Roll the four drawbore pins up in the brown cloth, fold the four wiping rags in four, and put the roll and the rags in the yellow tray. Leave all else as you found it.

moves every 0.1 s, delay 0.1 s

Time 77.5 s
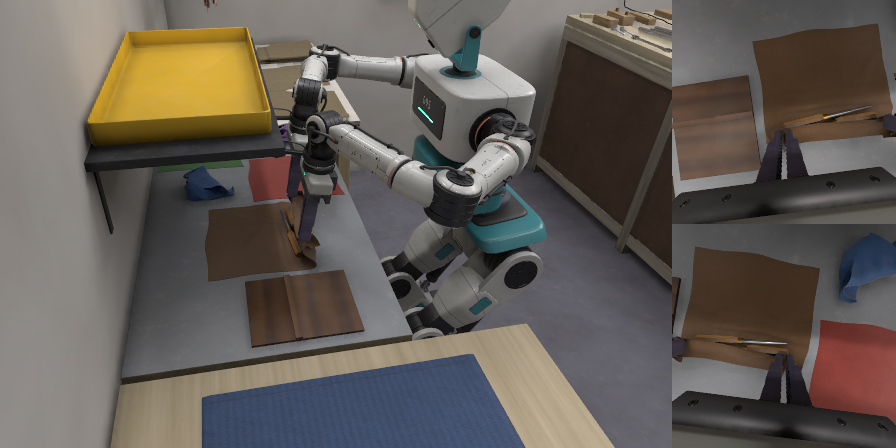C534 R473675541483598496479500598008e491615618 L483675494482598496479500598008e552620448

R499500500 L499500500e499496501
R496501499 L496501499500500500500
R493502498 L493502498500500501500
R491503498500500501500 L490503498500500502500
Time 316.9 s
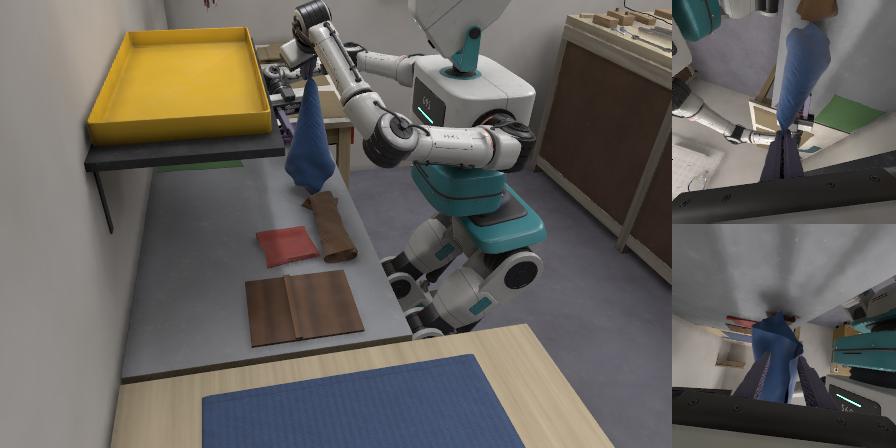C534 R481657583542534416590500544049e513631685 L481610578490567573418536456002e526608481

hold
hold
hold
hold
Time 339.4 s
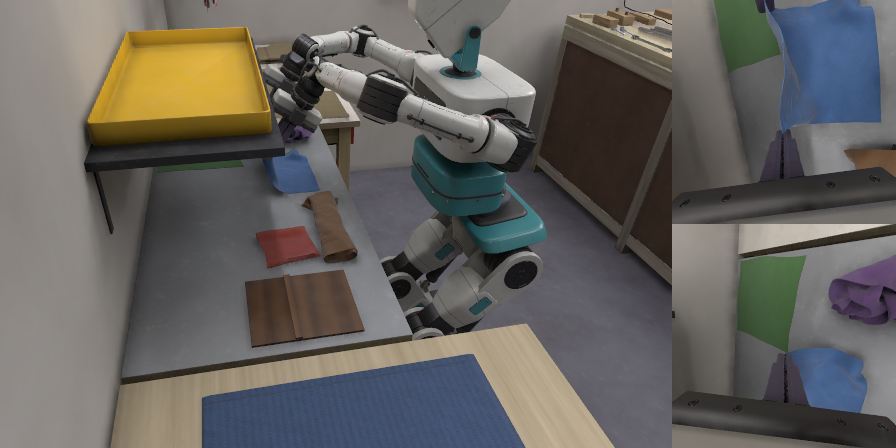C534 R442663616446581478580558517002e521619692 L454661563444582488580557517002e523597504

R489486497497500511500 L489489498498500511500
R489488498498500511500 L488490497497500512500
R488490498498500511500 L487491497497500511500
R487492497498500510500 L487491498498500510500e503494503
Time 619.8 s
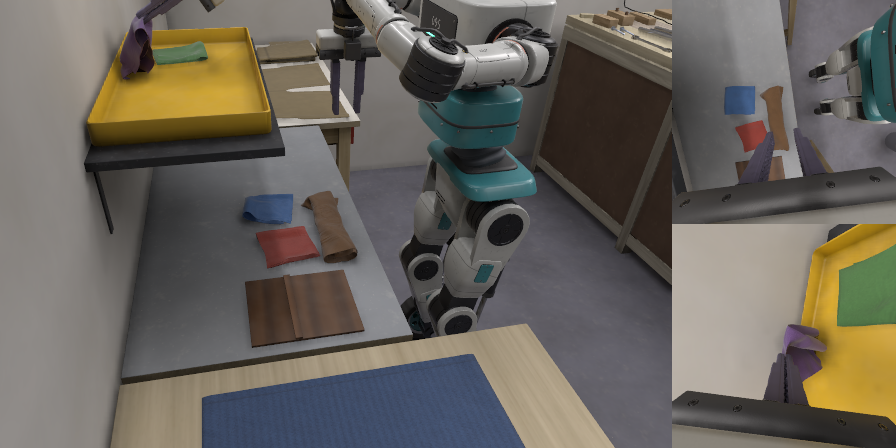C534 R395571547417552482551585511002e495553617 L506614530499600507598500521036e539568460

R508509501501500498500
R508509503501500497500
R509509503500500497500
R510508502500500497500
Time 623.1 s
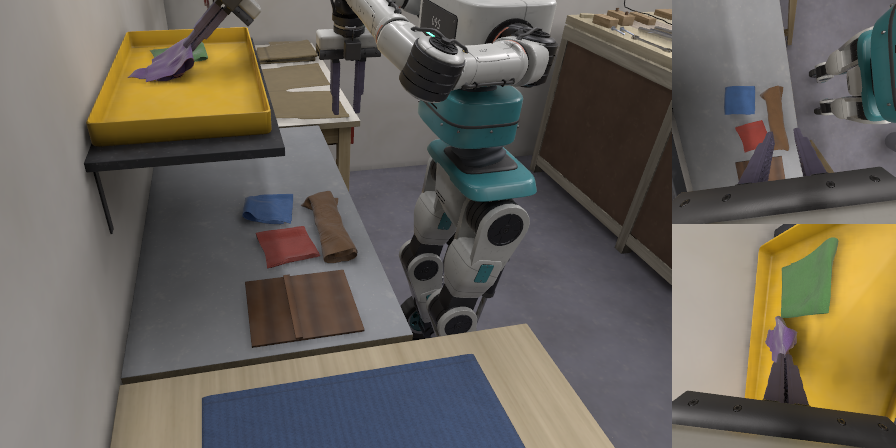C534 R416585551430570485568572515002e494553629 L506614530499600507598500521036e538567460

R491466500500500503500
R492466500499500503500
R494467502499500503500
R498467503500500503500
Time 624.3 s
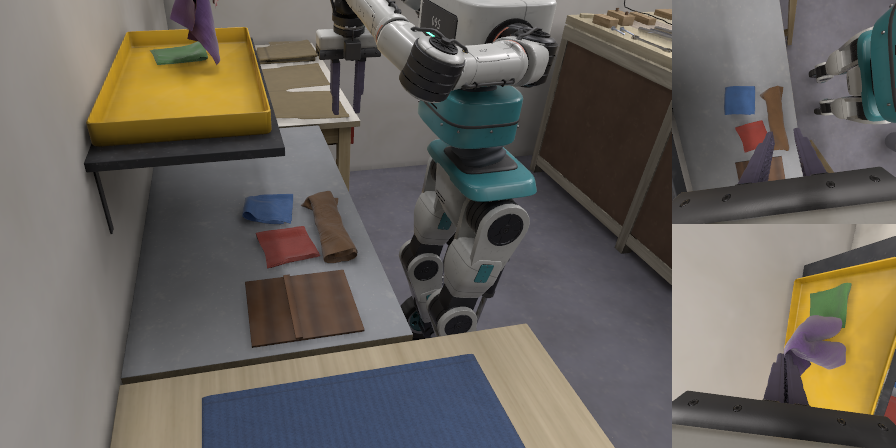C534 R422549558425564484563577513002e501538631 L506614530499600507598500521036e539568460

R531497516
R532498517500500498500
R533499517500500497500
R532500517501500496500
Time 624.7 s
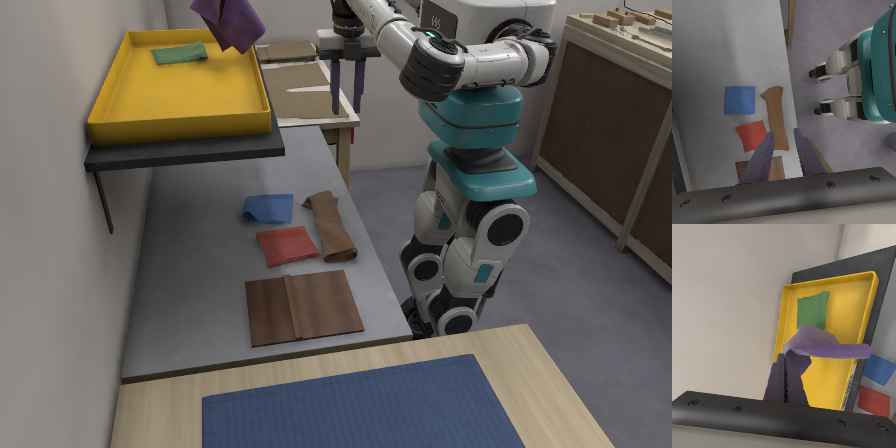C534 R437548566427566484565575514002e503536641 L506614530499600507598500521036e539568460

R532502516501500495500
R532503517501500495500
R533504518502500494500
R533505519502500493500
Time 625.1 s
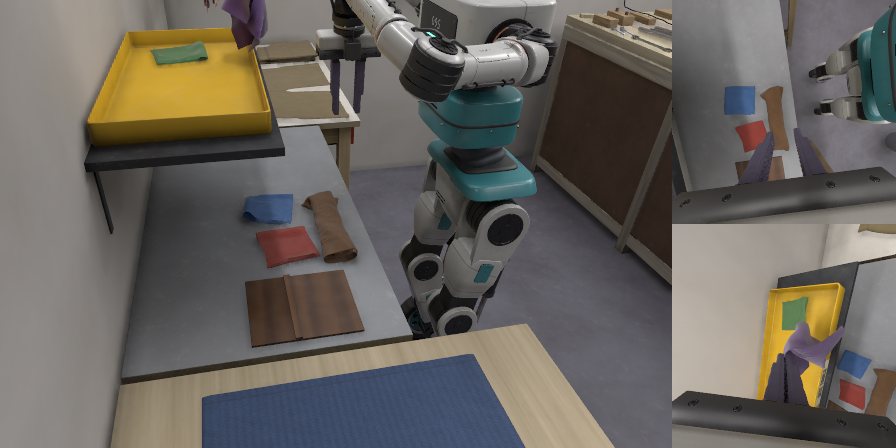C534 R452548574431571485569571515002e505535650 L506614530499600507598500521036e539568460

R533506518501500494500
R529507516501500494500e510495515
R518505509
hold
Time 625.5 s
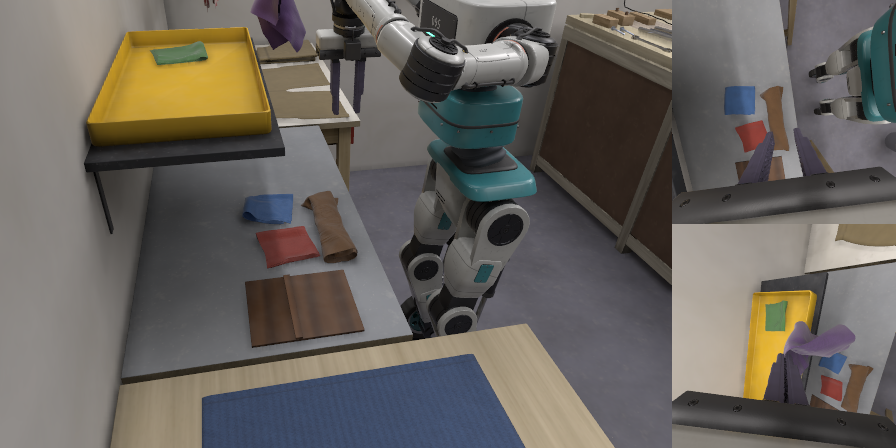C534 R465551581437576486574565516002e509534657 L506614530499600507598500521036e539568460

hold
R499500500
hold
R503500502500500499500
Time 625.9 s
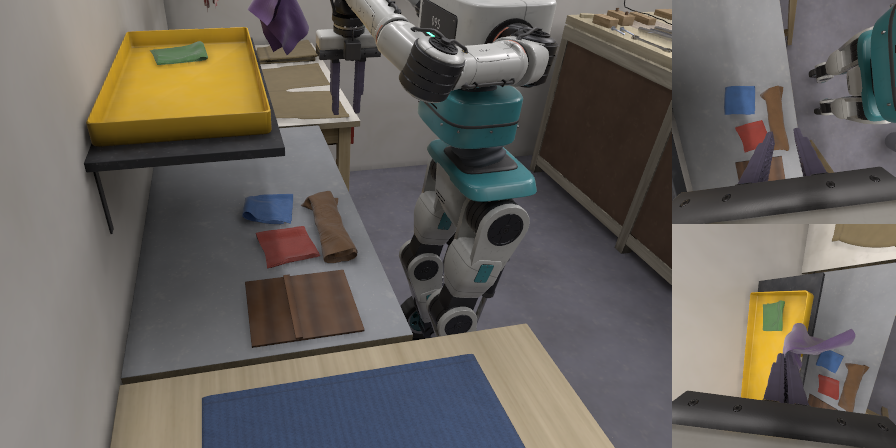C534 R465551581437577486575564516002e510534657 L506614530499600507598500521036e539568460

R511504505501500497500e507495506
R519508509501500495500e511493510
R521511510501500493500e508497509
R519515509502500492500
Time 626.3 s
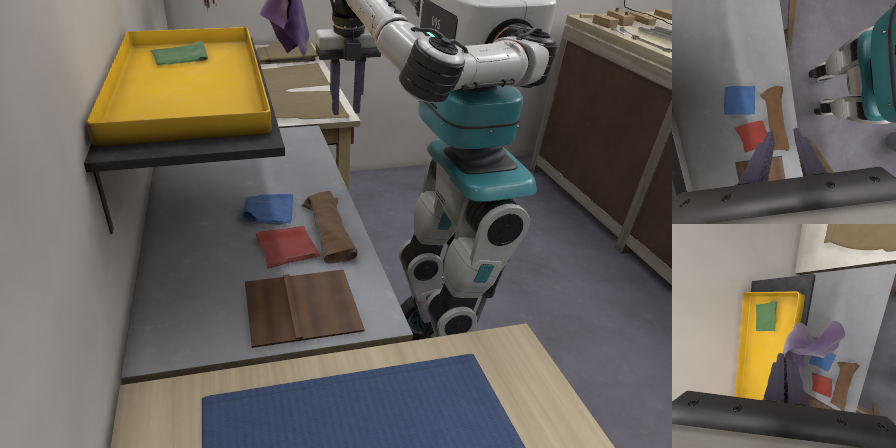C534 R470553584440579487577561517002e512532660 L506614530499600507598500521036e539568460

R516522507502500491500
R516528506502500491500
R515532506502500491500
R514535506502500491500
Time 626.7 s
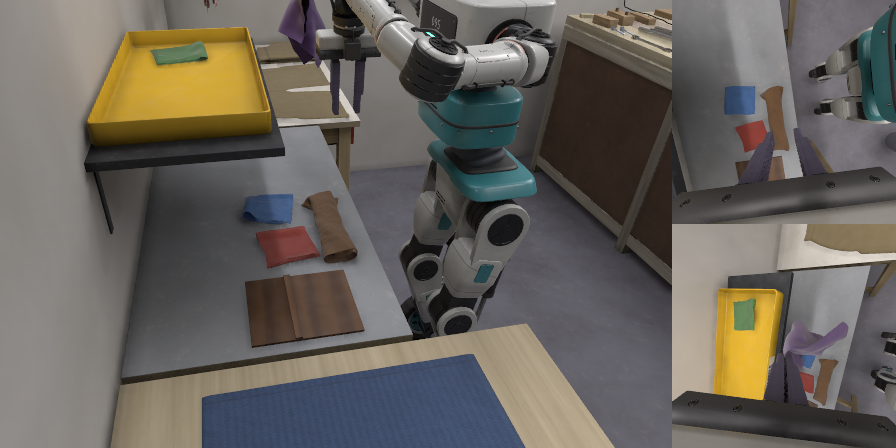C534 R478564587452587489585550518002e512535663 L506614530499600507598500521036e539568460

R513538505502500491500
R512538504502500492500
R511538504502500491500
R511537503502500491500e496511505
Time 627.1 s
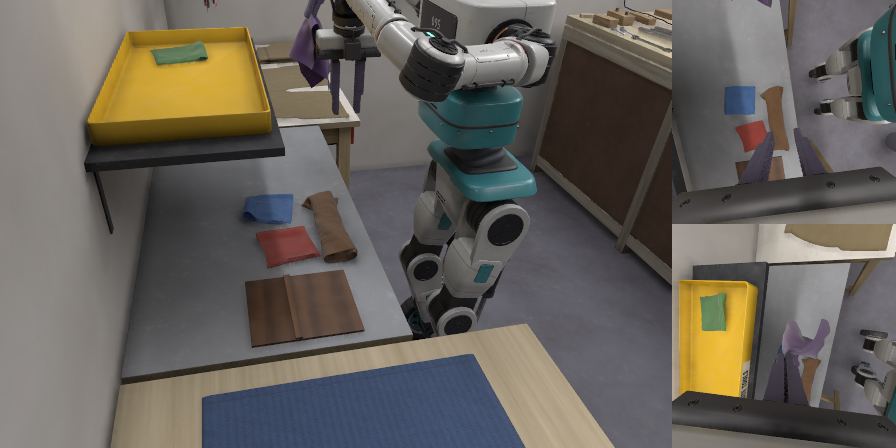C534 R483578589461592492590540519002e509541666 L506614530499600507598500521036e539568460

R510535503502500492500
R510532502501500493500
R510532502501500494500
R509532502501500494500
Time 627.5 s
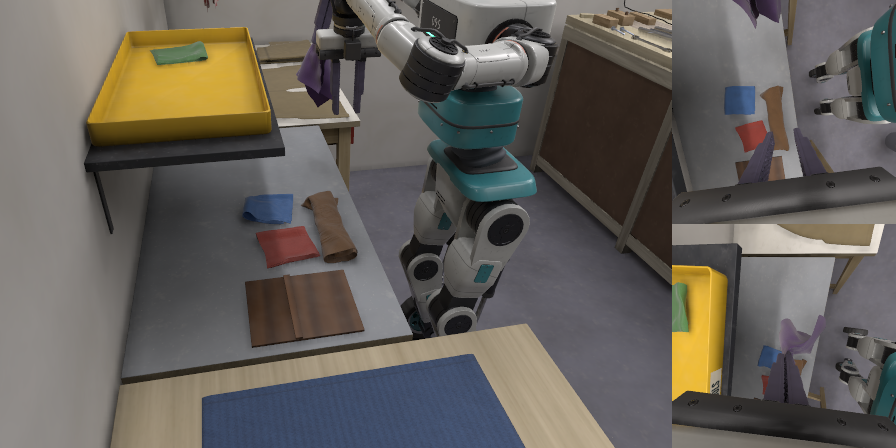C534 R488595591474596494594527520002e507546668 L506614530499600507598500521036e539568460

R509533501501500494500
R508533501501500494500
R508533501501500494500
R508533501501500494500
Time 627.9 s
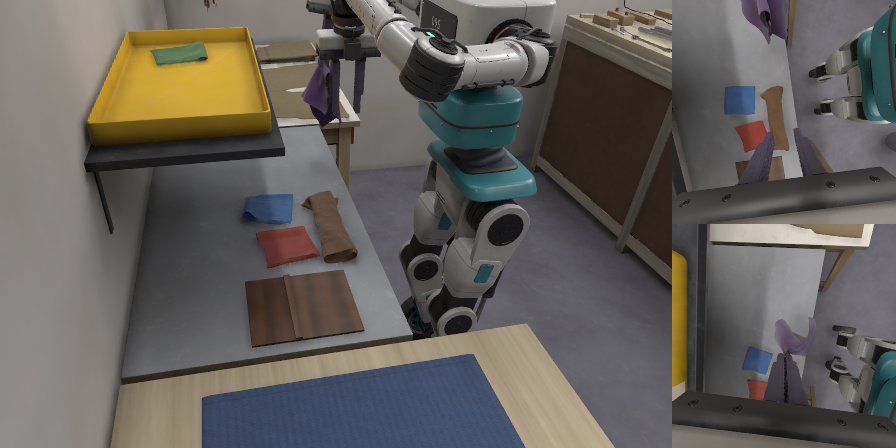C534 R492610591482598496596518521002e505552668 L506614530499600507598500521036e539568460

R507532501501500494500e496511499
R506532501501500494500e495514498
R505533501501500495500e494518498
R505533500501500496500e494519498
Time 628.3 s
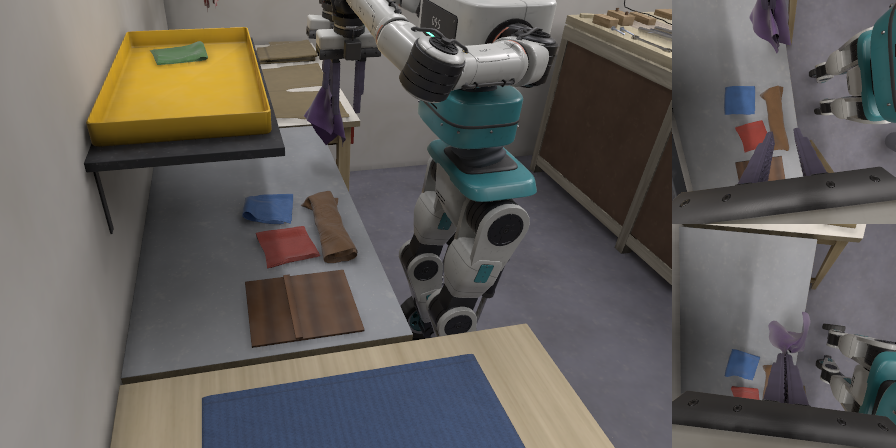C534 R495623592490600498597510521002e502559668 L506614530499600507598500521036e539568460

R504532500501500497500e495516498
R504532500501500497500
R504533500500500497500
R503531499500500497500
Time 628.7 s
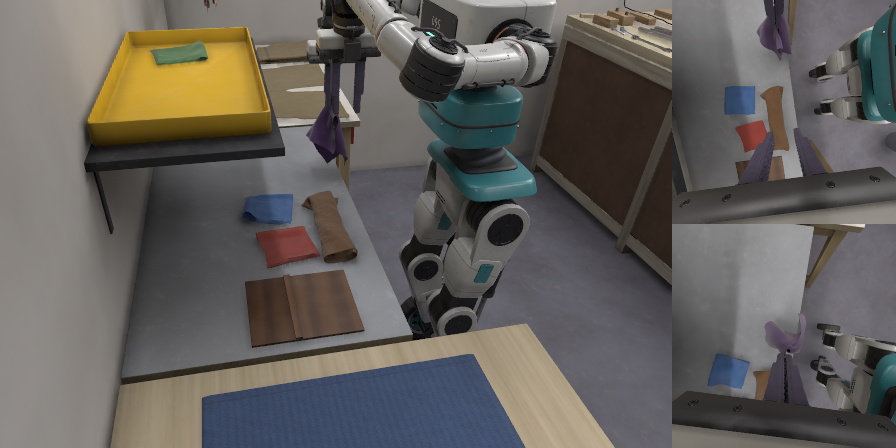C534 R497639592497600500598503521002e500566667 L506614530499600507598500521036e539567460

R502524499500500497500
R501516500
R501508500
hold
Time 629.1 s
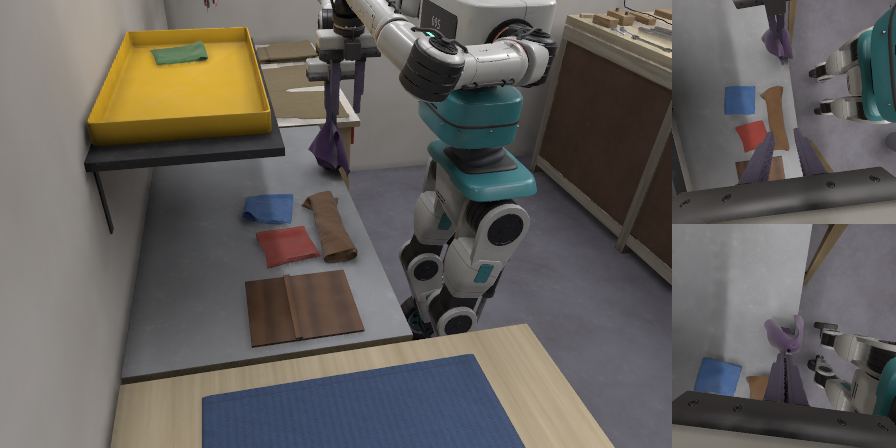C534 R498648591500600500598500521002e499572666 L506614530499600507598500521036e538568460

hold
hold
hold
hold
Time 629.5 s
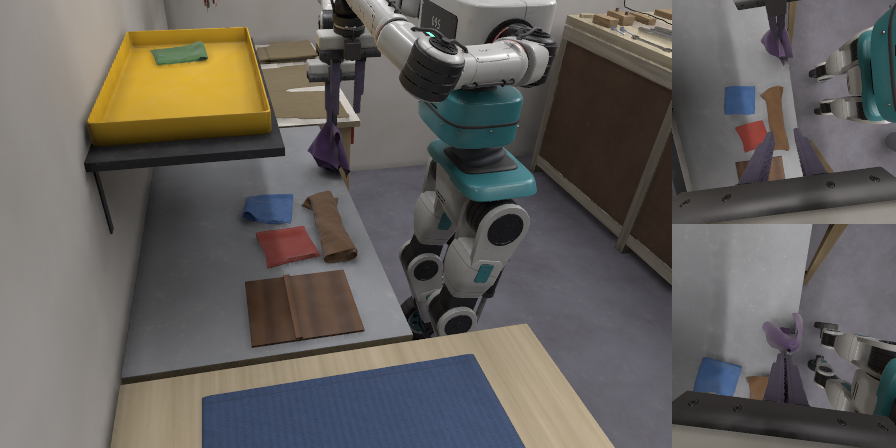C534 R498649591500600500598500521002e499572666 L506614530499600507598500521036e539568460

hold
hold
hold
hold
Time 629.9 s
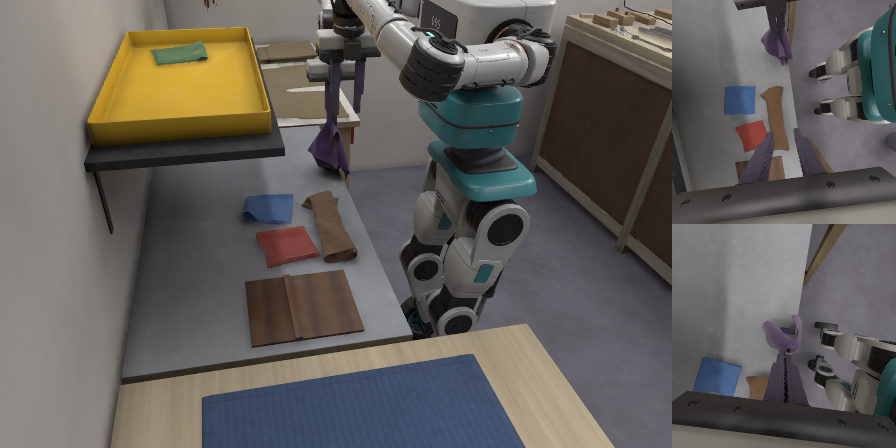C534 R498649591500600500598500521002e499572666 L506614530499600507598500521036e539568460

hold
hold
hold
hold
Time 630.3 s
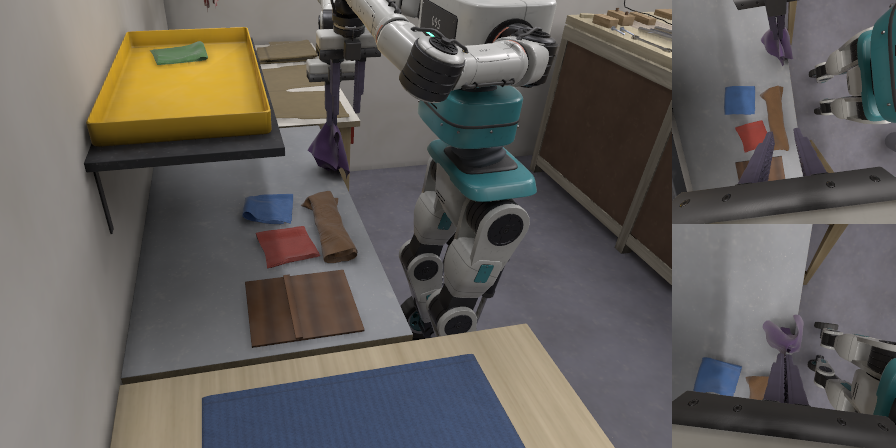C534 R498649591500600500598500521002e499572666 L506614530499600507598500521036e539568460

hold
hold
hold
hold
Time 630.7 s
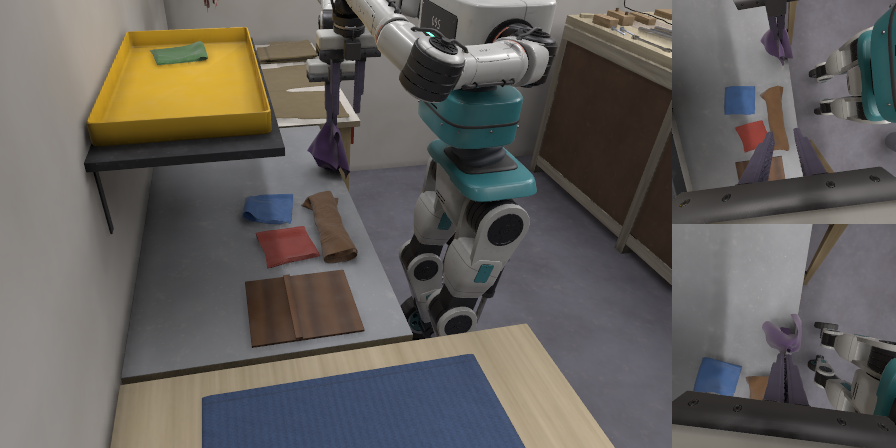C534 R498649591500600500598500521002e499572666 L506614530499600507598500521036e539568460

hold
R499494501500503500500
R499487502500506500500
R500481503500508501500
R500478503500510501500
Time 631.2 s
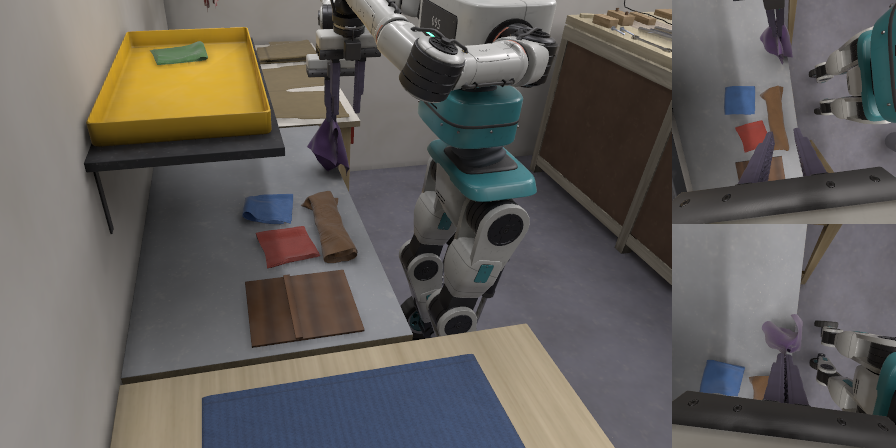C534 R498645592499600500599501515002e499571667 L506614530499600507598500521036e538568460

R499478504500511501500
R499481504500512501500
R499485504500513501500
R500488503499513501500e504492504
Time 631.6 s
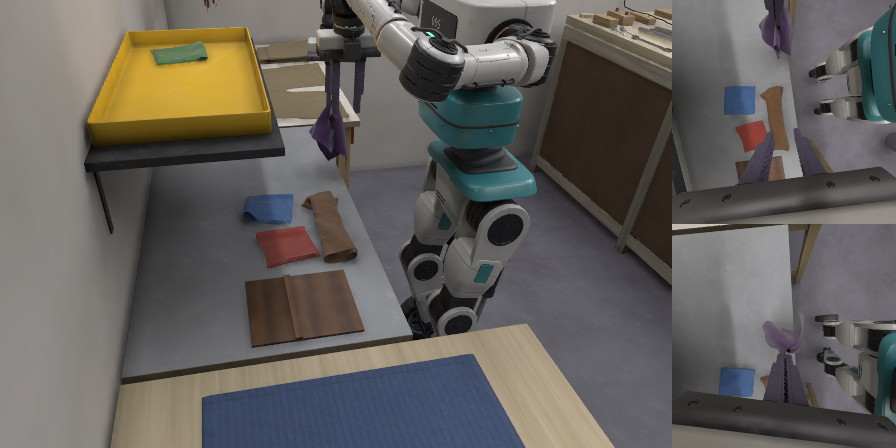C534 R497636594497600499600503498002e501567669 L506614530499600507598500521036e539568460

R500490504499514501500e505491505
R500491504499515501500
R500492504499515501500
R500492504499515501500
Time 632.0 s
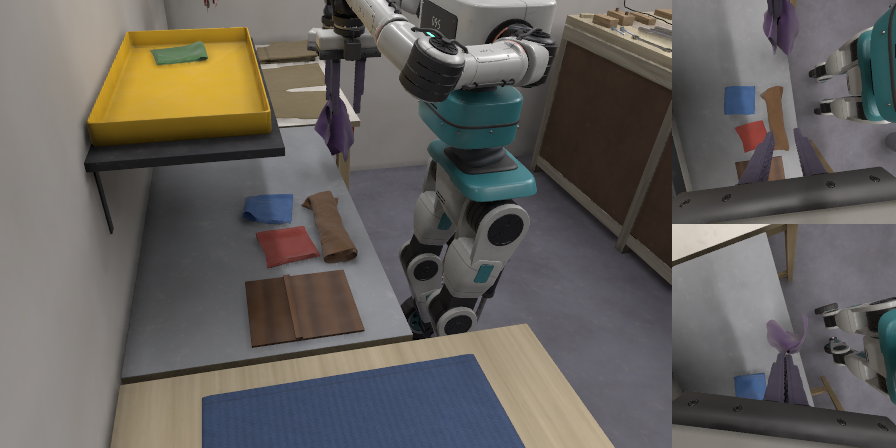C534 R497632595496600499598504479002e503564671 L506614530499600507598500521036e539568460

R500493504499515501500
R500494504499515501500
R500495504499515502500
R500495504499515502500
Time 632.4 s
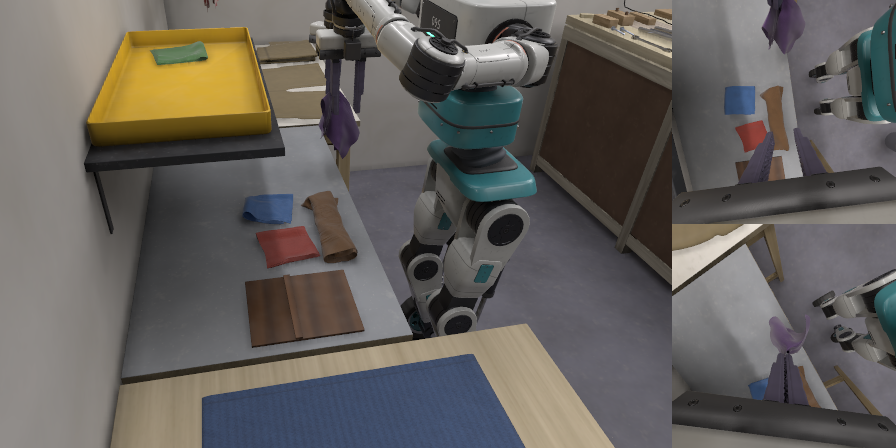C534 R497629597493600498589505454002e505563673 L506614530499600507598500521036e539568460

R500496504498515501500
R501497504498515501500
R501499503499514501500
R500500503499514501500
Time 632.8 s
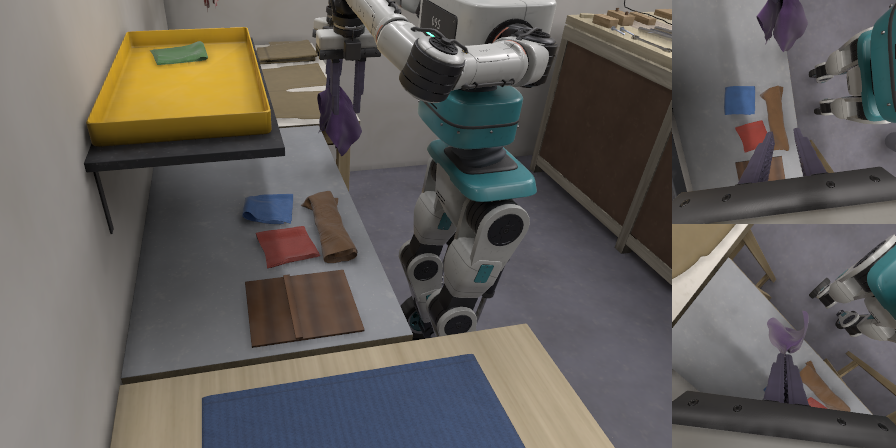C534 R497627599490599498576506435002e506562675 L506614530499600507598500521036e539568460

R500500503498514501500
R500500503498513501500
R500500503498513501500
R500500503498513501500e504498505
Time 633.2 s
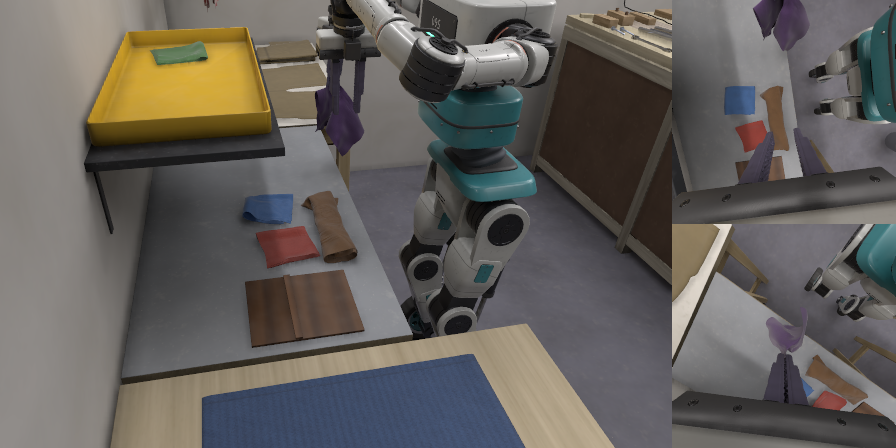C534 R497627600488599497563505422002e508562677 L506614530499600507598500521036e539568460

R500499503498513501500
R501499503498513501500
R501500503498513501500
R500500503498513501500
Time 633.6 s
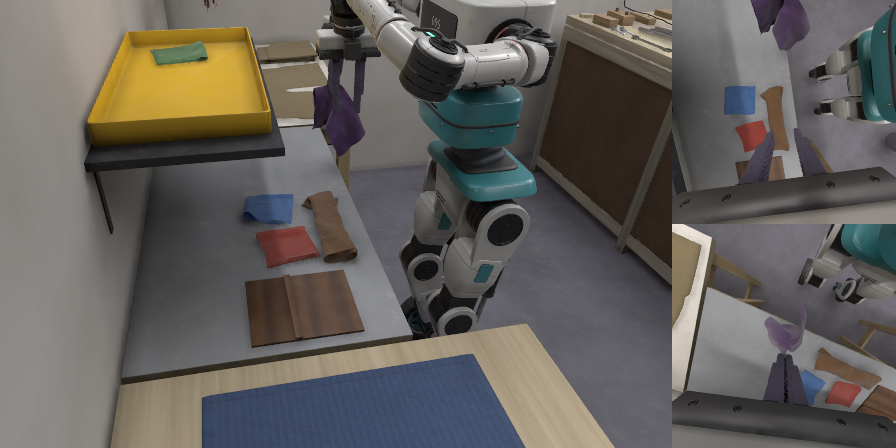C534 R498627601486599496544503410002e509562679 L506614530499600507598500521036e539568460

R500500503498513501500
R500500503498513501500
R501500502499510501500
R500500502499507500500
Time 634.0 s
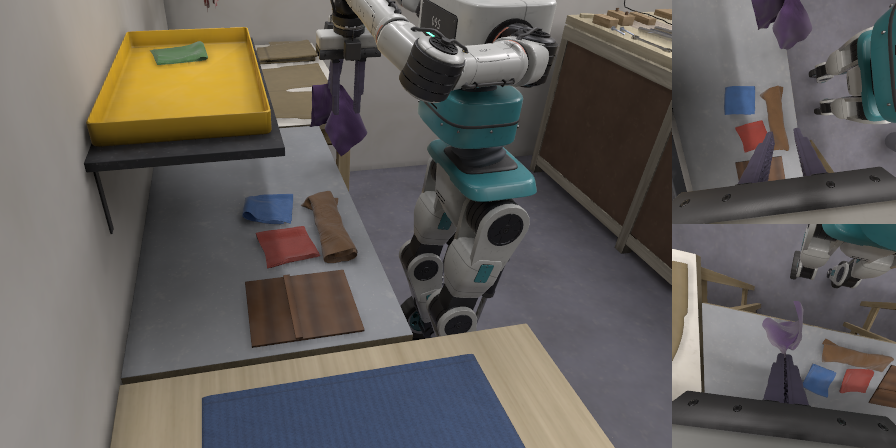C534 R498627603484599496525500403002e510562680 L506614530499600507598500521036e539568460

R500500501
hold
hold
hold
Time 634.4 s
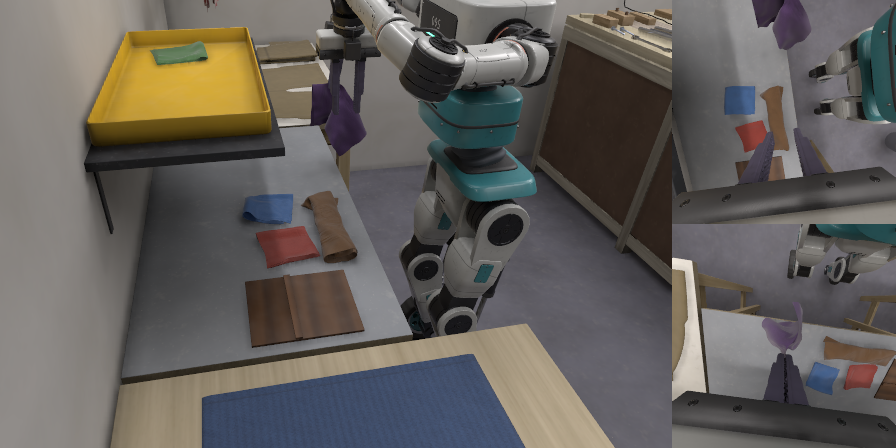C534 R498627603484599496521500402002e511562681 L506614530499600507598500521036e539568460

hold
hold
hold
hold
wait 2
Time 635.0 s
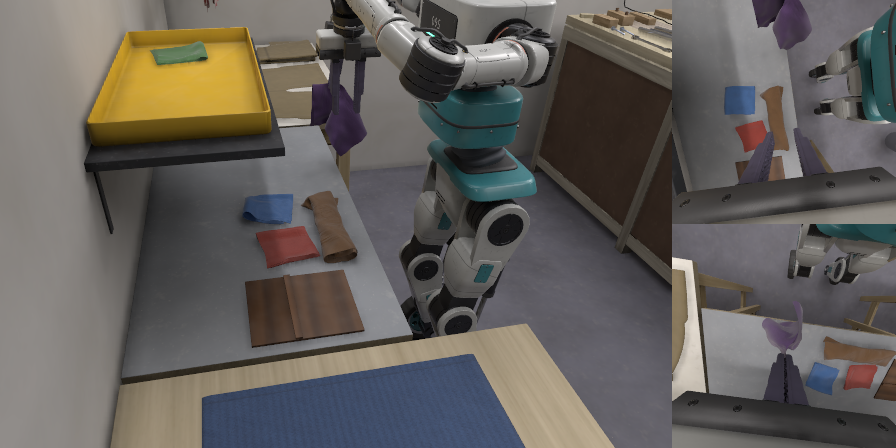C534 R498627603484599496521500402002e511562681 L506614530499600507598500521036e539568460

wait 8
R505504501
R510509502500501499500
R514513503
R516517504501500498500e501502503
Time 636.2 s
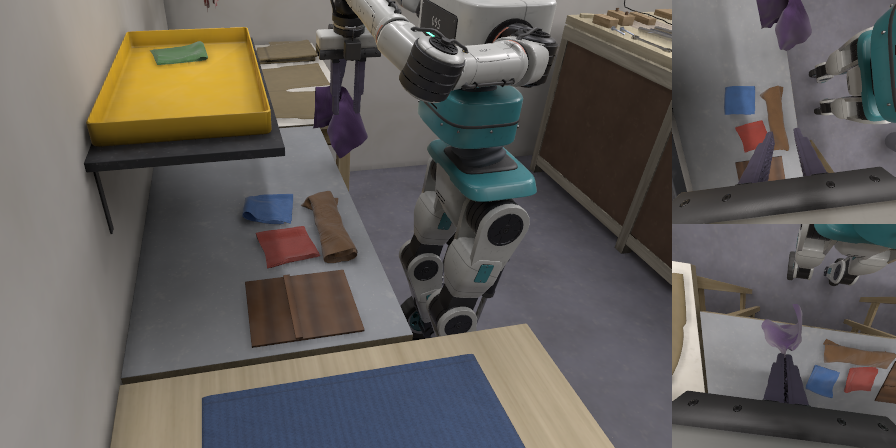C534 R500629603484599496521500402002e511563681 L506614530499600507598500521036e539568460

R513520503
R507521501500500498500
R503524500
R501526501
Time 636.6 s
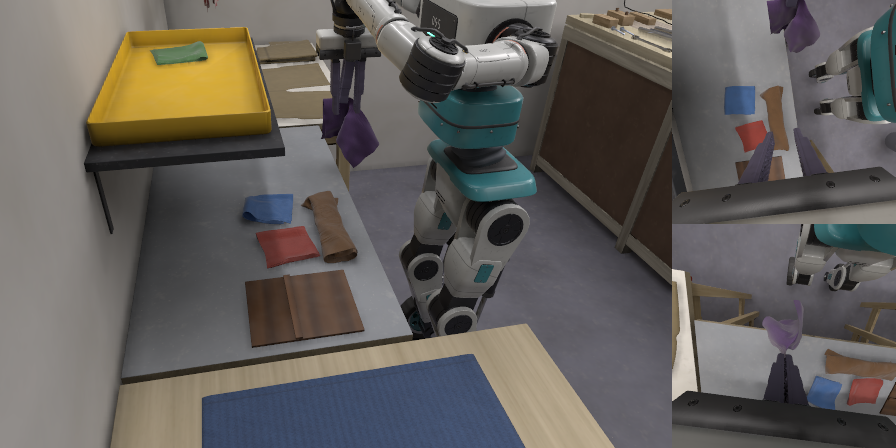C534 R505639604487599497521500402002e511565681 L506614530499600507598500521036e539568460

R501526501
R501524500
R499518499500500501500
R494513499500500502500
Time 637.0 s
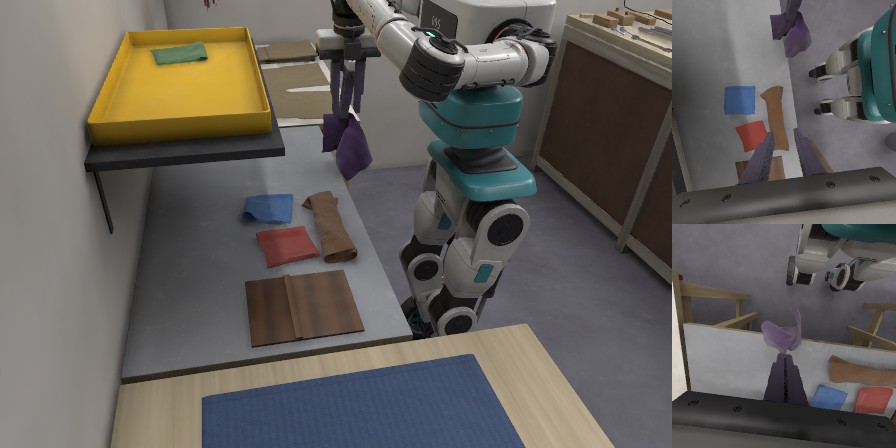C534 R506649605487599497521500402002e509571681 L506614530499600507598500521036e539568460

R485509497499500503500
R477506495499500504500
R473504494499500504500e496500494
R472503494499500504500e496497494
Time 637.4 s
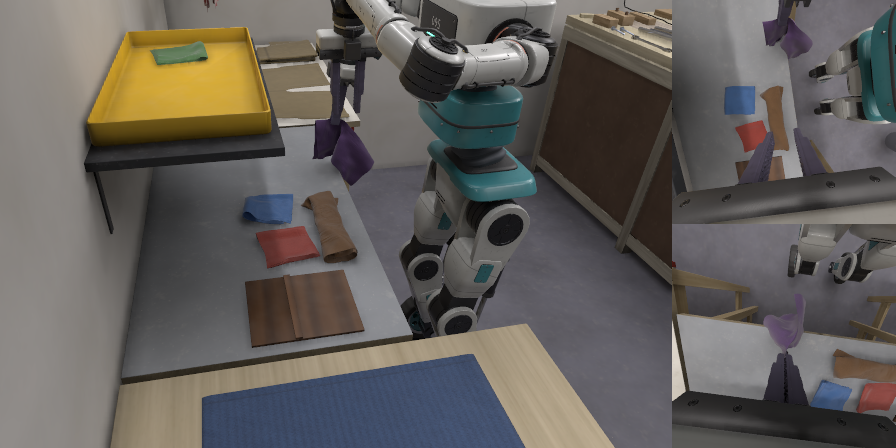C534 R498653603483598496521500402002e508573680 L506614530499600507598500521036e539568460

R473501494499500505500
R474500495498500506500
R475500495498500507500
R475500495499500506500
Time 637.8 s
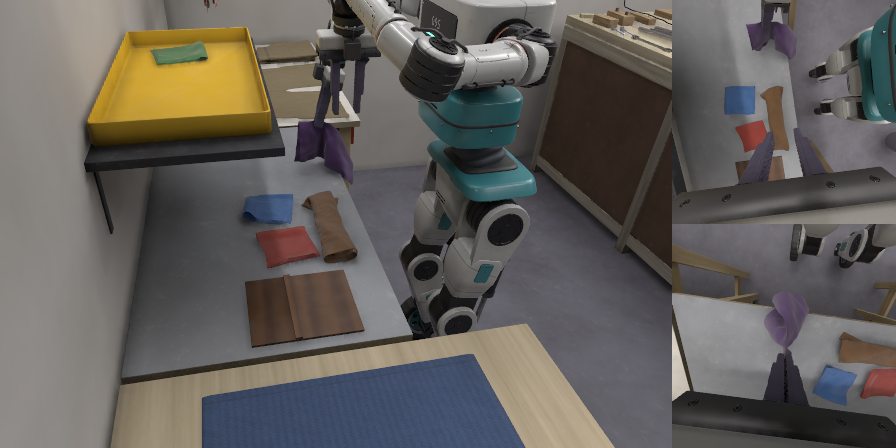C534 R488654601477597495521500402002e506573678 L506614530499600507598500521036e539568460

R475500494499500506500
R475500494498500506500
R475501495498500507500
R475501495499500507500
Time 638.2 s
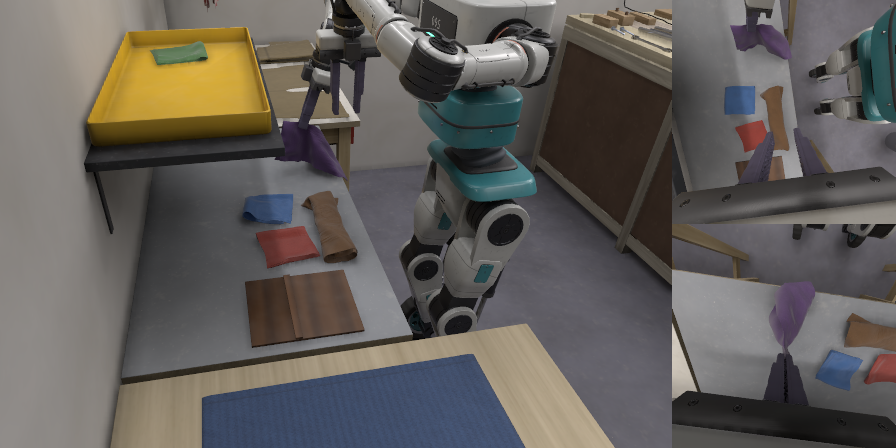C534 R477654598468594493521500402002e505574676 L506614530499600507598500521036e538568460

R475502495499500507500e496501494
R476503494498500506500e497500496
R481502496498500505500
R487501498499500504500
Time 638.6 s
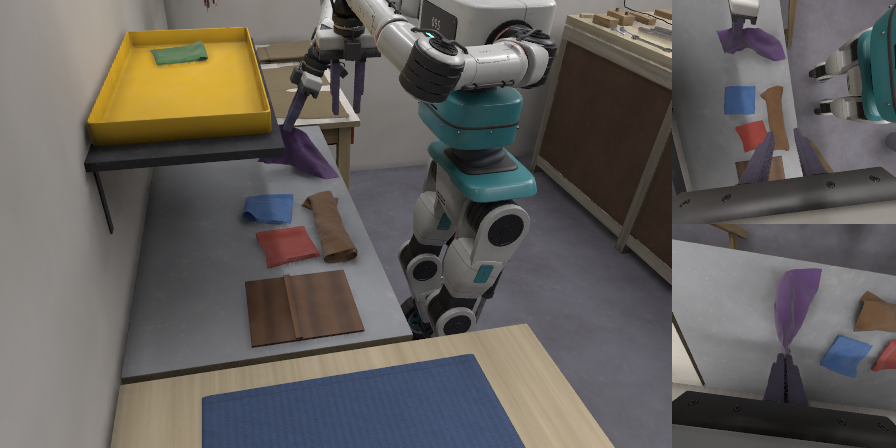C534 R466655596459591491521500402002e504575674 L506614530499600507598500521036e539568460

R494501499
hold
R500500500
hold
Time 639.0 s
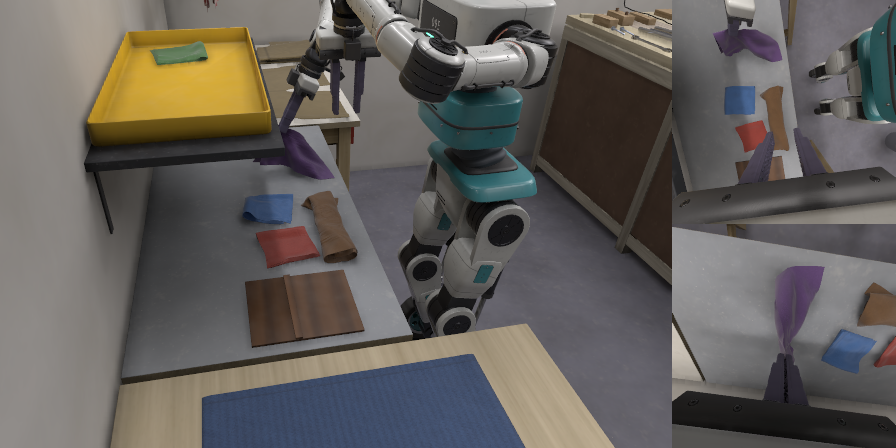C534 R462656595456589490521500402002e503576674 L506614530499600507598500521036e539568460

hold
hold
hold
hold
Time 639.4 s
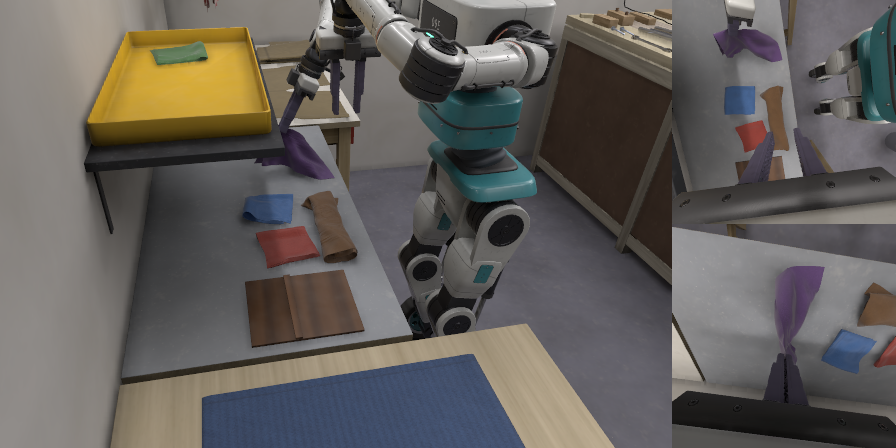C534 R462656595456589490521500402002e503576674 L506614530499600507598500521036e538568460

hold
hold
hold
hold
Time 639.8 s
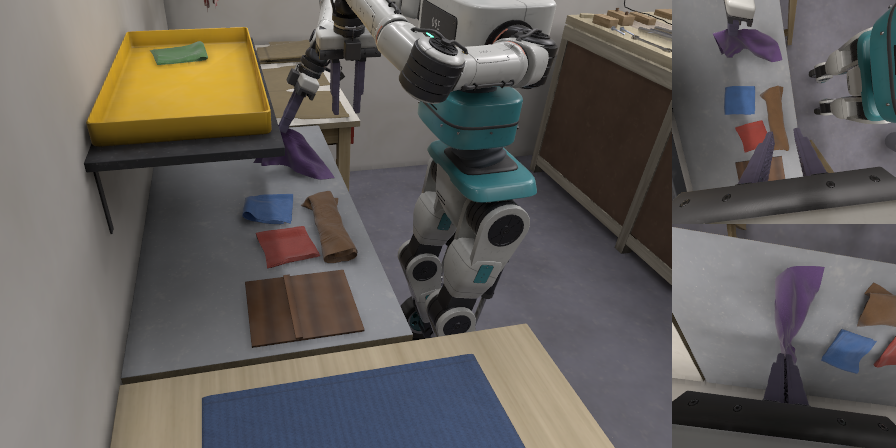C534 R462656595456589490521500402002e503576674 L506614530499600507598500521036e538568460

hold
hold
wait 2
R500500503500503500500
R501499506500507499500
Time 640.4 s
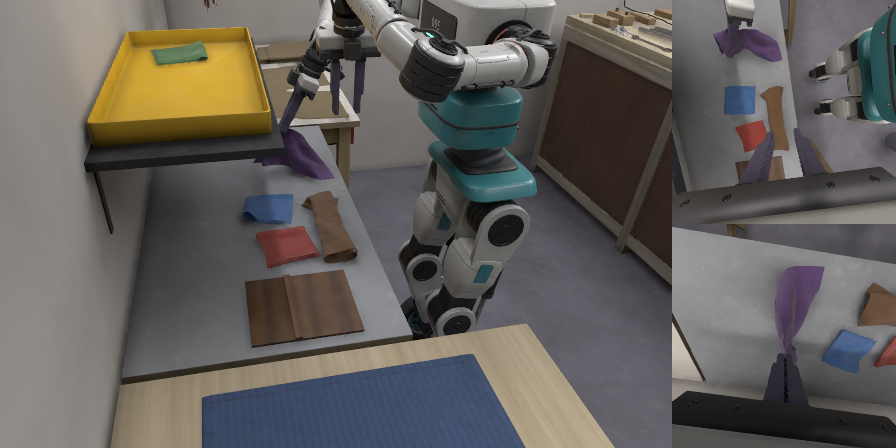C534 R462656595456589490521500402002e503576674 L506614530499600507598500521036e538568460

R502499509500510498500
R502500512500512498500
R502500514501513498500
R503500513501513498500
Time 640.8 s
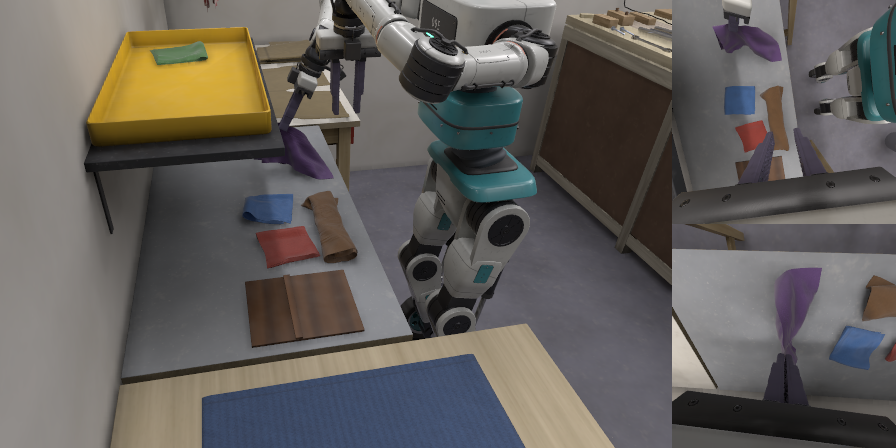C534 R463655599457590496508499400002e503576674 L506614530499600507598500521036e539568460

R503500512500512498500
R503501513499512497500
R504501513498512497500
R504502512497512497500
